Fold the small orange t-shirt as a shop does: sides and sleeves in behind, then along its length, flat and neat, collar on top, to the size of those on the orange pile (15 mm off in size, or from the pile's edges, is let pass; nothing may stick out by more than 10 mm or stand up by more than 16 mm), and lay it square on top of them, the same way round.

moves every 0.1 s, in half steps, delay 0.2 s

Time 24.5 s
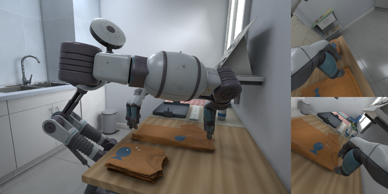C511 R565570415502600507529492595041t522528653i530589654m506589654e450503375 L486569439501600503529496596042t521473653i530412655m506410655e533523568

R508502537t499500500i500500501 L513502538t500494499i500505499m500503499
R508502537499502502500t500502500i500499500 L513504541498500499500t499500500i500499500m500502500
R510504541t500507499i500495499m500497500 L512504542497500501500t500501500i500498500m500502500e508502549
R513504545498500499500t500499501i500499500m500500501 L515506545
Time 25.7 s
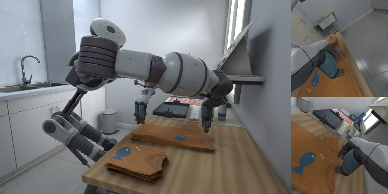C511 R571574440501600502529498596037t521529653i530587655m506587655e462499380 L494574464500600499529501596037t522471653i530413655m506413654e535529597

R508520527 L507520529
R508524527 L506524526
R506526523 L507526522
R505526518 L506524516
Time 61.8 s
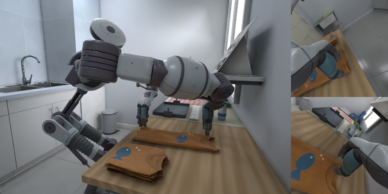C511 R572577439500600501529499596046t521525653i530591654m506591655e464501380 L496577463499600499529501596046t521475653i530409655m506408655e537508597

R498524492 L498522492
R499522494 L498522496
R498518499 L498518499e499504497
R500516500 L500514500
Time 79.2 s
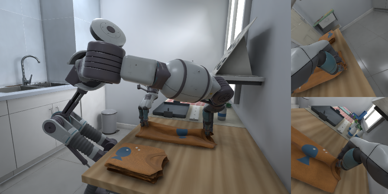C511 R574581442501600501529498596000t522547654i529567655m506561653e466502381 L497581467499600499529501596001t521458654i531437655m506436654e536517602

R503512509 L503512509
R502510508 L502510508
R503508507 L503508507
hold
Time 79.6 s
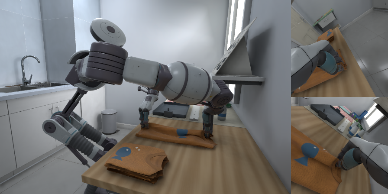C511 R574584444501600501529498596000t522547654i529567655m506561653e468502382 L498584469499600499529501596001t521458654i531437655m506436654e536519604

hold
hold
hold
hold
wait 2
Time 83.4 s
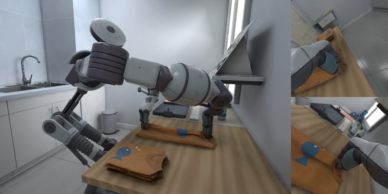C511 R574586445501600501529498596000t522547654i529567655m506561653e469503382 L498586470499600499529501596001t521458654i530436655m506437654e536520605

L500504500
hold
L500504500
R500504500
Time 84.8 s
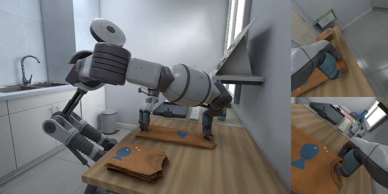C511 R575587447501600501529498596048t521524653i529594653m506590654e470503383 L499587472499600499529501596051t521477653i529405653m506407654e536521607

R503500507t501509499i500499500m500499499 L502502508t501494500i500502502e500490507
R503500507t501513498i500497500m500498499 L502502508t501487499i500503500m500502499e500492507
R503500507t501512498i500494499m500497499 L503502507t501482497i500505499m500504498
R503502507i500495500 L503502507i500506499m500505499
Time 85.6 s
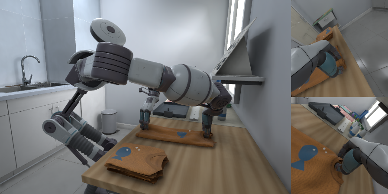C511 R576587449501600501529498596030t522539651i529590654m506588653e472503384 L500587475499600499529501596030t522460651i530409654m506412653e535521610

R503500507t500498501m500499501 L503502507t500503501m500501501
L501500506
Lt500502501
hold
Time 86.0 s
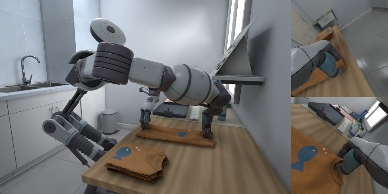C511 R576587451501600501529498596034t522535652i529592655m506587654e472502384 L500587477499600499529501596034t522464652i530407654m506412654e535521612

Rm500499500 L500502500
Rt500499500 Lt500501500
Rt500496500i501501500m500502500
R501500503t500490500i501503500m500507500 Li500499500
Rt500487500i500504500m500510500
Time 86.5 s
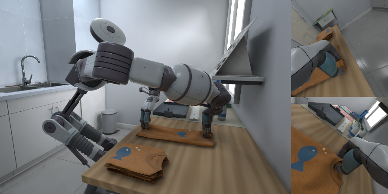C511 R576587451501600501529498596034t522534653i529592655m506586655e473502384 L500587477499600499529501596035t522466653i530407654m506413654e535521612

R502500504t500489500
hold
R501502503i500501500
hold
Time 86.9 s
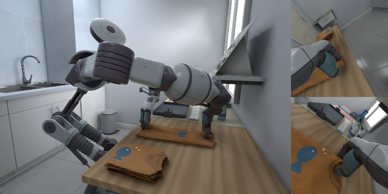C511 R577587451501600501529498596054t521522653i530595655m506596655e473502384 L500587477499600499529501596036t522466653i530407654m506413654e535521612

hold
R500500500
hold
Rt500502500i500498500m500498500 Lt500501500
R500496500t500503500m500499500 L500498500t500504500m500498500
R500492500t500509499i500494499m500497499 L500494500t500508500m500496500
R500488500t500501500i500499500m500499500 L500488500t500510501m500494500
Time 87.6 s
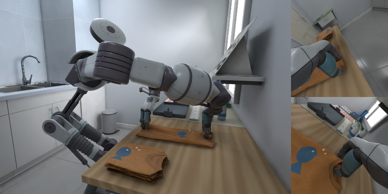C511 R577587452501600501529498596054t521521653i530595655m506595655e473502385 L500587477499600499529501596036t522466653i530407654m506413654e535521612

R500488500t500506500i500496500m500497500 L500486500
R500486500t500497501i500501501m500499501 L500484500
R500484500i500501500 L500484500t500502500
R500482500m500501500 L500482500
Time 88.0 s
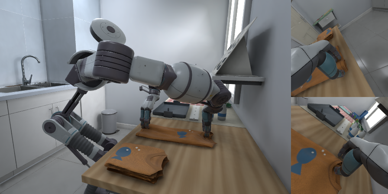C511 R577585452501600501529498596046t521526653i530591655m506593654e473502384 L500584477499600499529501596049t521476654i530406654m506407655e535519612

R500482500 L500482500
R498482499 L501482498
R498482499499502502500 L501482498500498500500
R497482498499508502500 L501482498500494500500
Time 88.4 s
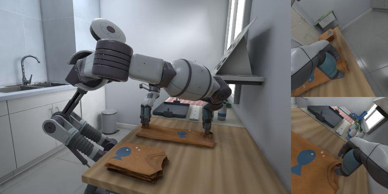C511 R577581452501600501529498596050t521523653i530593655m506593655e472500384 L500580477499600499529501596050t521477653i530406654m506407655e535518613

R495482497500514500500 L504480498500486500500e501476503
R488480492500520500500 L511480498500480500500e499472504
R479480488500524500500 L517480497500476500500
R471480482500526500500 L521480498500474500500
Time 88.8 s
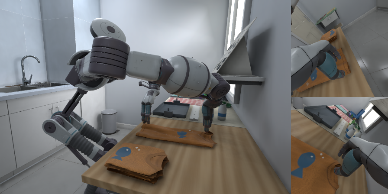C511 R576577451500600501536499593050t521523653i530593655m506594655e470499383 L501576477499600499522501598050t521477653i530406654m506407655e536515613

R464482478500526500500 L527480497501472498500
R459480474500528500500 L532480493501472498500
R457482475500528500500 L535482492500472500500
R455484477500528500500 L535486492498472499500
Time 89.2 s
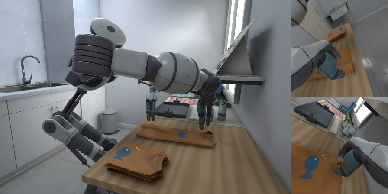C511 R569573447501600500553499585050t521523653i530593655m506594655e459498379 L506572476500600499503501600050t521477653i530406654m506407655e535510614

R454488478502528501500 L535490495501470498500
R458490483502528501500 L533492494500470500500e501488491
R460494487502528501500 L532494493500472500500
R461498490502530501500 L530496492500472500500
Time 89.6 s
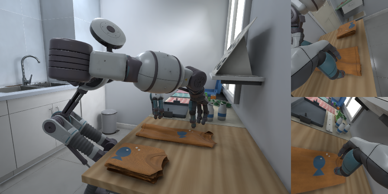C511 R560570442501600501570499571050t521523653i530593655m506594655e444501374 L514569474499600499481501598050t521477653i530406654m506407655e535508613

R462496488502528501500 L530498492498472499500
R462498488502528501500 L529500493497472501500
R464498489502528501500 L529498493499472502500
R464498492502526501500 L528498490499472502500
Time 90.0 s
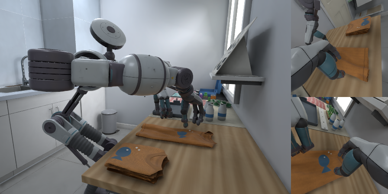C511 R552569440501600502584499555050t521523653i530593655m506594655e432507371 L520569473499600498461501592050t521477653i530406654m506407655e536508611

R464498492503526502500 L527498489499474502500e501496484
R466498493503524502500 L526500491500476500500
R466498493502524501500 L526498491498476499500
R467500495502522501500 L525500493497476501500
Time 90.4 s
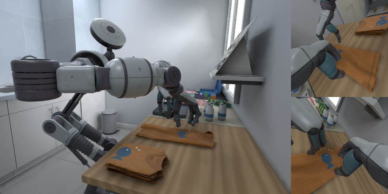C511 R544568438500600504593498537050t521523653i530593655m506594655e421513370 L526568471497600497443501582050t521477653i530406654m506407655e536509609

R470500494502522501500 L525500493499478502500
R472500495502520501500e470512501 L523500491500480500500
R472500498502518501500 L520500492500482500500
R475500497502518501500 L517500492500482500500
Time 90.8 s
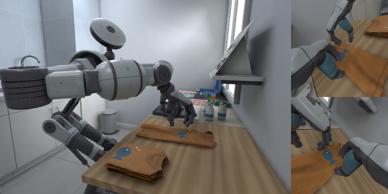C511 R537568437501600505598498521050t521523653i530593655m506594655e413519370 L531568469497600495430501572050t521477653i530406654m506407655e536509606

R478498500500516500500 L517500492500484500500
R478500500500514500500 L516500494500486500500e500494486
R481500499502512501500 L513500495500486500500e501494488
R484500499502510501500 L512500494498488499500e501498488
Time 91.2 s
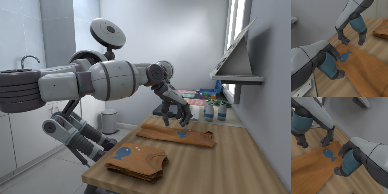C511 R532568436501600506600498508050t521523653i530593655m506594655e408521371 L535568467497600495422501562050t521477653i530406654m506407655e537510602

R487500498500508500500 L511502495499490502500
R493500500500506500500
hold
hold
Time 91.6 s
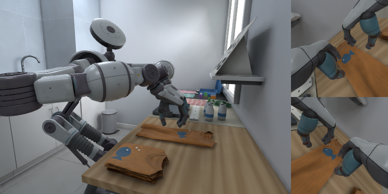C511 R529568436502600507600498501050t521523653i530593655m506594655e404524371 L538568466497600494417501556050t521477653i530406654m506407655e537509600

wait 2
R502500501 L502500501
R503500502 L503500502 B499499500
R505500503 L505500503
R505500506 L505500506 B497498499
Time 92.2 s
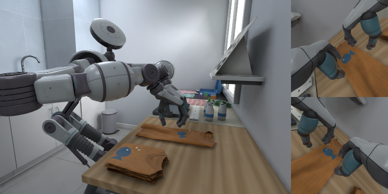C511 R529568436502600507600498500050t521523653i530593655m506594655e404523371 L538568466497600494417501556050t521477653i530406654m506407655e537509600

R507500507 L507498507 B496497498
R509500508 L509500508 B496497498
R510500510500498500500 L509500508 B496497498
R515500513 L514502512500498500500 B495496498
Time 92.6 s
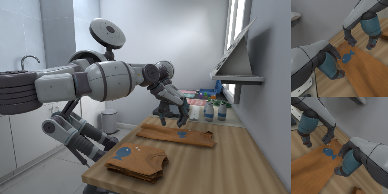C511 R529568436501600507600499500050t521523653i530593655m506594655e405522370 L538568466497600494417501556050t521477653i530406654m506407655e536509600

R517500514 L514500515 B494495498
R515500513 L516500516 B493495498
R517500514 L516500516 B493495498
R520500516500498500500 L517500517500498500500e499494516 B492494497
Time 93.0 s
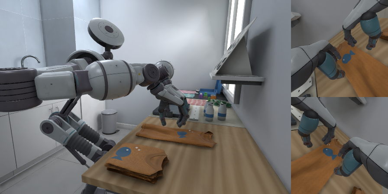C511 R529568436501600506600499500050t521523653i530593655m506594655e406520368 L538568466497600494417501556050t521477653i530406654m506407655e534510600

R522500520 L521500519 B492493497
R522500520 L522500520 B491493497
R524500521500498500500 L522498520 B490493496
R526500523 L523498523500498500500 B490492496
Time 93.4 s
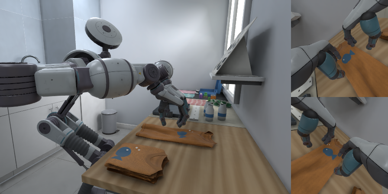C511 R529568436501600507600499500050t521523653i530593655m506594655e408516365 L538568466497600494417501556050t521477653i530406654m506407655e531509601

R526498523 L525500524 B490492496
R527500524 L526502525500498500500 B489492496
R529500525500498500500 L528502527e496496524 B488491496
R530498528 L530498528500498500500e496494524 B488491496
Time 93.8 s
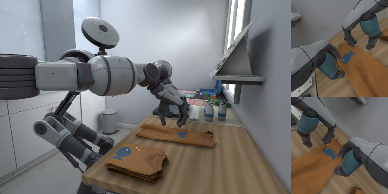C511 R529568436501600507600499500050t521523653i530593655m506594655e411510361 L538568466497600494417501556050t521477653i530406654m506407655e527510601

R530498528501498498500 L530498528e496496531 B488490496
R532502527500498500500 L528502529500498500500 B487490495
R534502528500498500500 L531500529 B487490495
R533500530 L530498528498498499500 B487490495
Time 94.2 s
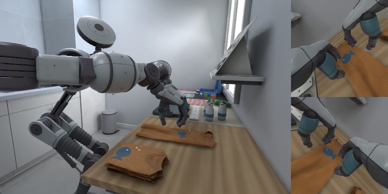C511 R529568436501600507600499500050t521523653i530593655m506594655e413504358 L538568466497600494417501556050t521477653i530406654m506407655e521509601

R533498530499498497500 L532500532 B487490495
R534500531 L532502532500498500500 B486490495
R534500531500498500500 L532500532e495494525 B486490495
R534500531 L532500532500496500500 B486489495
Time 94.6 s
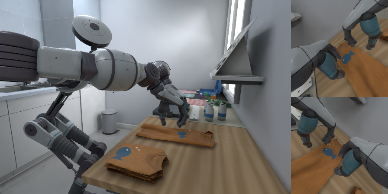C511 R529568436501600506600499500050t521523653i530593655m506594655e416499356 L538568466497600493417501556050t521477653i530406654m506407655e516510601

R534500531500498500500 L533498533 B486489495
R534500531500496500500 L534500531 B486489495
R536500529 L534500531501498498500 B486489495
R536498532 L533500533 B486489495
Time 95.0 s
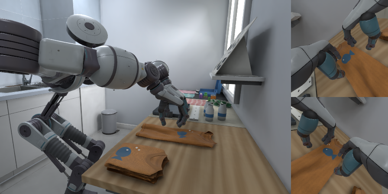C511 R529568436501600506600499500050t521523653i530593655m506594655e418494355 L538568466497600493417501556050t521477653i530406654m506407655e509510601

R537498531501498498500 L533500533500498500500e493496524 B486489495
R536500532e545490519 L532500532e493494524 B486489495
R534500531500498500500e546490522 L532500532500498500500 B486490495
R533502530500498500500e542494520 L532500532500496500500 B486490495
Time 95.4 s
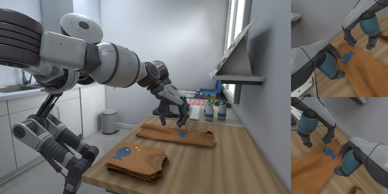C511 R529568436501600507600499500050t521523653i530593655m506594655e420489354 L538568466497600494417501556050t521477653i530406654m506407655e503510600

R533498530e540490520 L532500532 B486490495
R533498530499498497500e542486524 L533498530 B487490495
R532500527e539490522 L530502530500498500500 B487490495
R534500528500498500500e539494522 L530500528 B487490495
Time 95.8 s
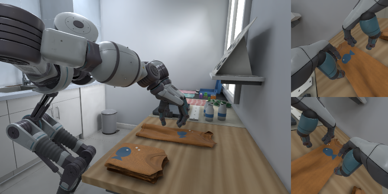C511 R529568436501600507600499500050t521523653i530593655m506594655e421487354 L538568466497600494417501556050t521477653i530406654m506407655e496509599

R531500529 L530500528500498500500 B488490495
R528500527500498500500 L528500527 B488491496
R529500525 L528500527500498500500 B489491496
R529500525500498500500 L526502525 B489492496
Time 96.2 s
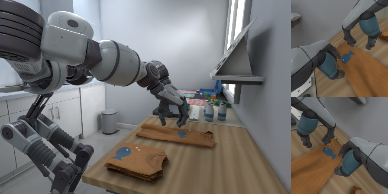C511 R528568436501600506600499500050t521523653i530593655m506594655e421485354 L537568466497600494417501556050t521477653i530406654m506407655e490510597

R527500524 L525500524500498500500 B489492496
R524502521 L523500523 B490492496
R522500520501498498500 L521498522e494494515 B491492497
R524498519 L521500519500498500500 B491493497
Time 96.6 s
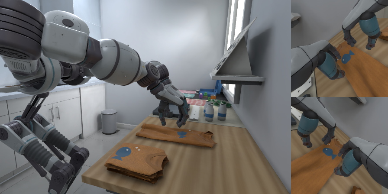C511 R529568436501600506600499500050t521523653i530593655m506594655e421484355 L537568466497600494417501556050t521477653i530406654m506407655e485511596

R524500519 L522500518 B491494497
R520500521 L519502518 B492494497
R517500517500498500500 L519500518 B493494497
R517500514 L516502516 B493495497
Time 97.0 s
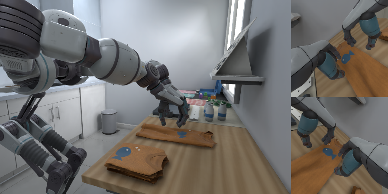C511 R528568436501600507600499500050t521523653i530593655m506594655e420483355 L537568465497600494417501556050t521477653i530406654m506407655e481510594

R515502510 L514500512500498500500 B494496498
R514500512e513504509 L511498512 B495496498
R511498512e512504508 L511498512 B495496498
R510500510e510502507 L510502510 B496497499
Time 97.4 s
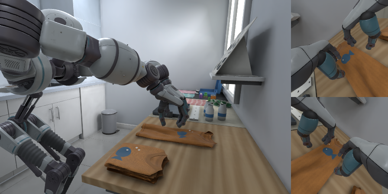C511 R528568435501600507600499500050t521523653i530593655m506594655e420482356 L537568465497600494417501556050t521477653i530406654m506407655e478511593

R508500506 L508500506 B497497499
R507500505 L507500505 B498498499
R505502503 L505502503 B498499499
R503500502500498500500
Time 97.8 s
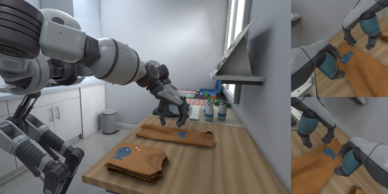C511 R528568436501600507600499500050t521523653i530593655m506594655e420483356 L537568465497600494417501556050t521477653i530406654m506407655e476511592

hold
hold
hold
hold
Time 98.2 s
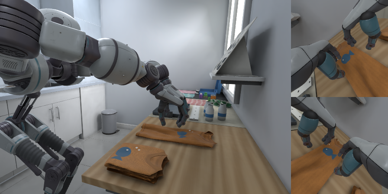C511 R528568436501600507600499500050t521523653i530593655m506594655e419483356 L537568465497600494417501556050t521477653i530406654m506407655e476511592

R500504500 L500504500
R500510500 L500510500
R502516501 L500516500
R502520501 L500520500
R501524503 L500524500
